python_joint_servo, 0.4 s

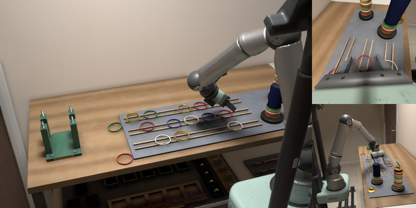R joints -17 17 17 120 -51 71 -43, 439 73 70, 20 -68 -71, -96 -29 0, 72. Torso joints 441. Camera -667 688 856, 81 -23 -53, -29 -96 -2
arm.servo_j([-0.301, 0.301, 0.301, 2.097, -0.891, 1.239, -0.745])
arm.gripper.move(0.072)
torso.move(0.441)

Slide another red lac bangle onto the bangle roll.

arm.servo_j([-0.303, 0.312, 0.300, 2.103, -0.901, 1.225, -0.732])
